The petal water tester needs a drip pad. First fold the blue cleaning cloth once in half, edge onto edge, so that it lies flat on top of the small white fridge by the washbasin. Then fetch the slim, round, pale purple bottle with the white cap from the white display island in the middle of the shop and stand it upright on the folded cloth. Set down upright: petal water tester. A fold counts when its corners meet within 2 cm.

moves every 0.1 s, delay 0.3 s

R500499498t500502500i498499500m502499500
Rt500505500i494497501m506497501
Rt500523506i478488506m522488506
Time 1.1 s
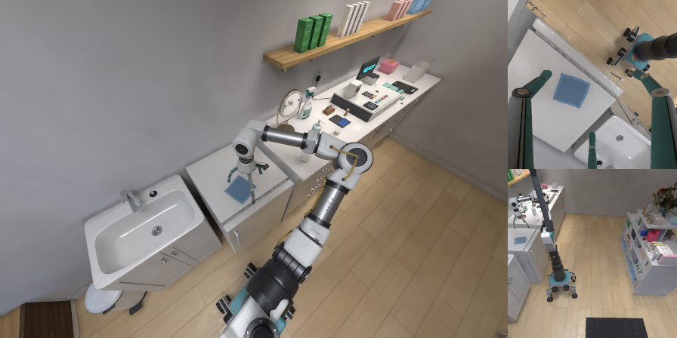C554 R493682357500600500432500426175t500404700i583548700m417548700e579608336 E453554

Rt500525506i478488506m521488506
Rt500525504i478487504m522487504
Rt500525502i481489502m522487502
Rt500525501i485491500m522487501
Rt500525499i488493499m521487499
Rt500525498i492495498m521488498
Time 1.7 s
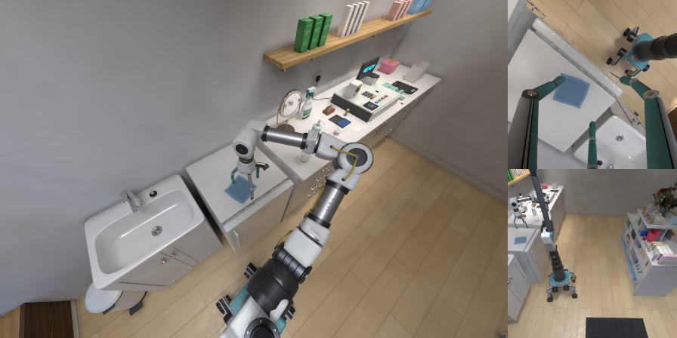C554 R493682357500600500432500426114t500437706i555532706m445532706e580608336 E453554

Rt500524497i492495498m521488497
Rt500522495i493496497m520489495
Rt500515495i493496497m515492495
Ri494496497m508495497
Ri495497498
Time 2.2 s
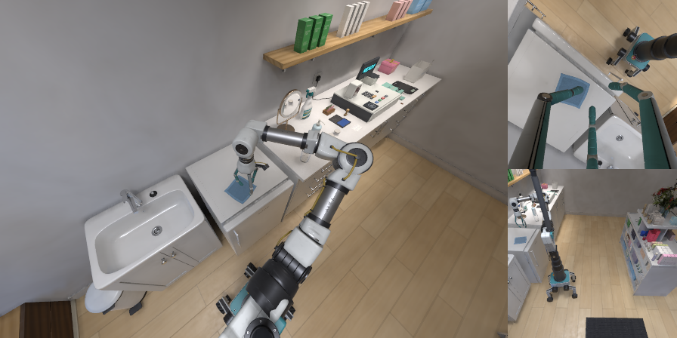C554 R493682357500600500432500426049t500476704i538522704m478513705e579608336 E453554

hold
Ri498499499
hold
R500498498
R500497497
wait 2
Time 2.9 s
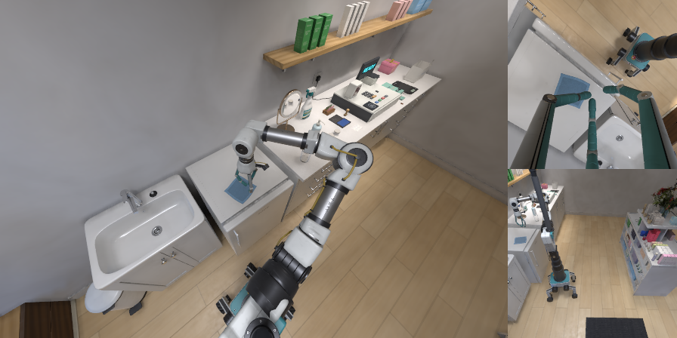C554 R493682357500600500432500426020t500491700i527516700m492504700e580608336 E453554

hold
R499500500
R494504506500496500500
R488510515500492500500
R481517525500487500500
R476522532501484500500
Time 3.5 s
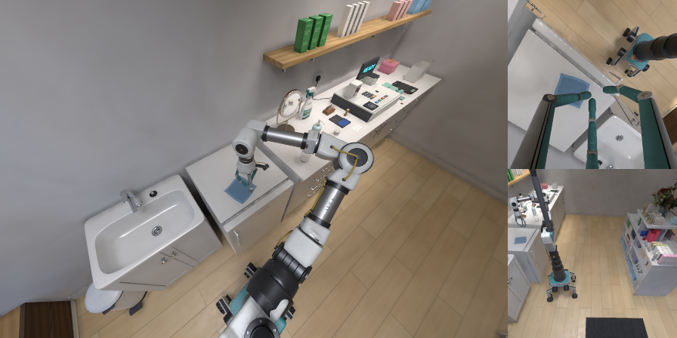C554 R493682357500600500433500426020t500491700i527516700m492504700e579608336 E453554

R473526538501480500500
R471530540501479500500
R471535541500479501500
R472539539500482501500
R475543536501484501500
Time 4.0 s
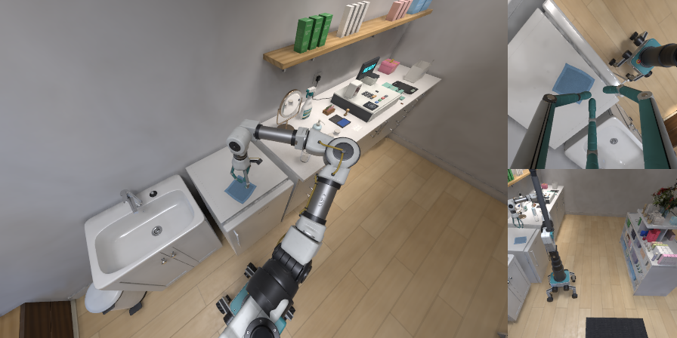C554 R484690369501600500450500414020t500491700i527516700m492504700e566607343 E453554

R476545533501486501500
R477547531501487501500e468523521
R478547530501487501500e468526521
R480545528501488501500e470527519
R482540525501489501500
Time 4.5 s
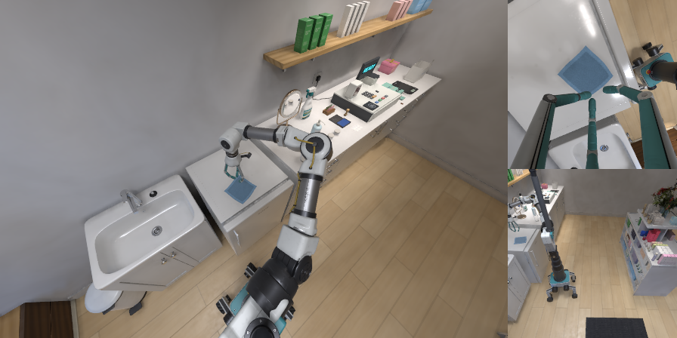C554 R473708385501600499473499404020t500491700i527516700m492504700e550613352 E453554

R485534521501491501500
R488527516501493501500
R492517510
R496507504501498500500
hold
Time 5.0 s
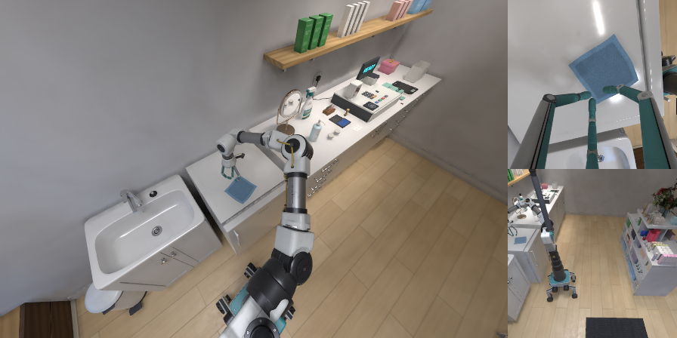C554 R465726396500600499489499401020t500491700i527516700m492504700e538622357 E453554

hold
hold
R498505500
R496512501
R494520503
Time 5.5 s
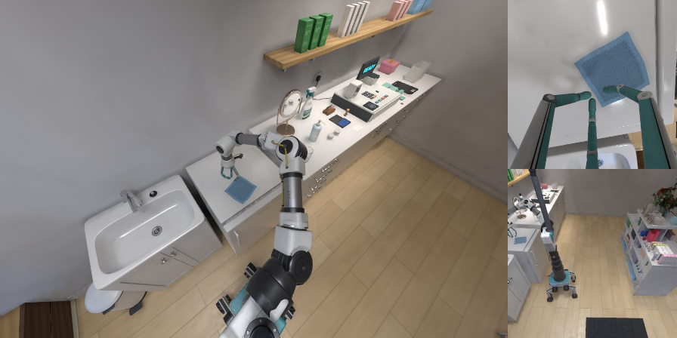C554 R463729398500600500492500400020t500491700i527516700m492504700e537623358 E453554

R493524504
R494526504
R495527503
R497523502
R498519500
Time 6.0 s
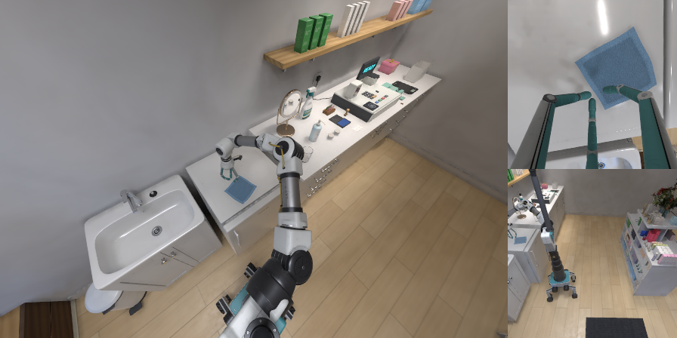C554 R461736400501600500492500400020t500491700i527516700m492504700e532627359 E453554

R499514499
R500512498
R500510499
R500508499
R500504499500499500500
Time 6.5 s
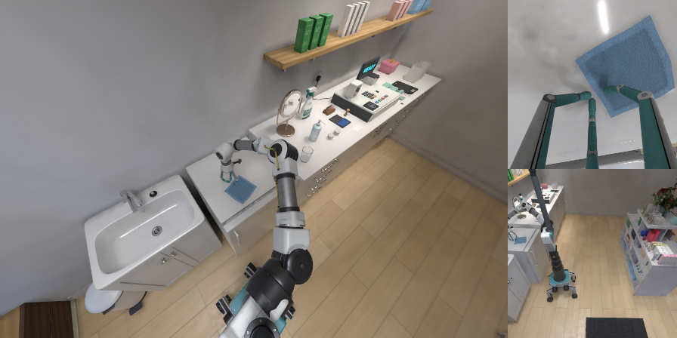C554 R460745401500600500492500400020t500491700i527516700m492504700e529631361 E453554

hold
hold
hold
Ri491495501m500500499
Ri490494500
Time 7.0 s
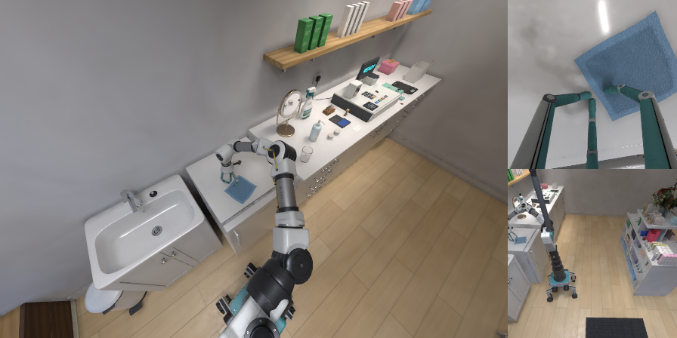C554 R460747401501600500492500400020t500491700i527516699m492504700e528632362 E453554

Ri490494500
R500503498501500501500i490494499
R501502498i491494500
R501502498i491495500m500500501
Ri491495499
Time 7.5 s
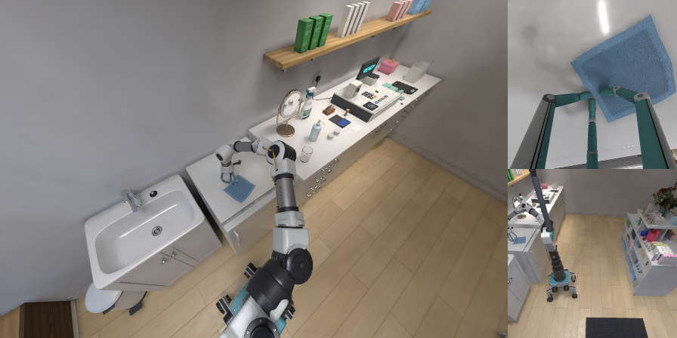C554 R460748402501600500492500400012t500491699i517510698m493504699e528632362 E453554

Rt500501500i490494498
Ri491495498
Rm500501500
Rt500502500m500502500
hold
Rt500503500m501503500
Rm501501500
R501499498t500502499i492495498
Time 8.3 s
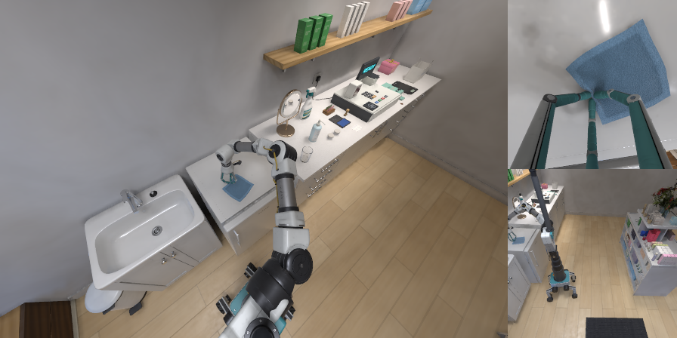C554 R460747402500600500492500400005t500492700i508505698m492505700e529632362 E453554

R502492497501500502500m501500500e511500500
R504484495502500504500t500502498e520496499
R506475493504500506500t500501499e531490496
R511468490506500509500e542486493
R516466486508500511500t500501500e556486489
R522469483510500513500e568493486
R528475478511500515500
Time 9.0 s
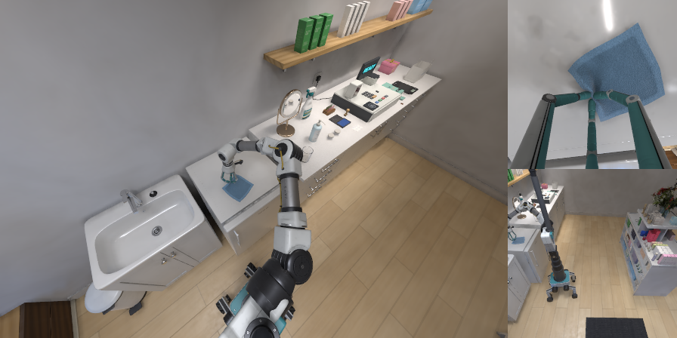C554 R462741400494600504492504400006t500490699i507504698m491504700e538628360 E453554

R531487476511500516500
R532500475512500517500
R527511477510500516500
R520516481508500512500
R512517485506500508500e541551485
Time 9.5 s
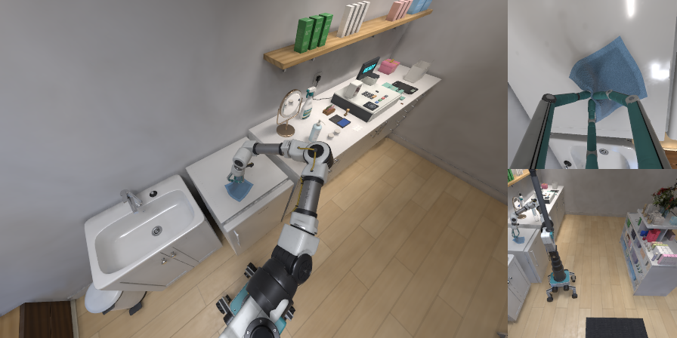C554 R472732394472594520490517402006t500489700i506504698m490504700e570630352 E453554

R508517487505499506500e513502491
R512516487503500504500e502471492
R519513487e499460491
R522510485
R521506486
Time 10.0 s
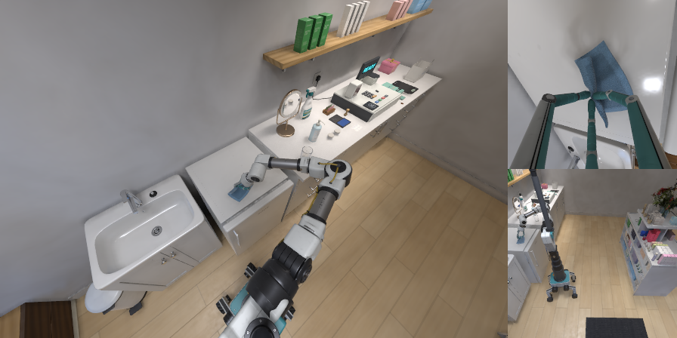C554 R476739388459587528487525404006t500489700i506504698m490504700e584640346 E453554

R515502489
hold
hold
hold
hold
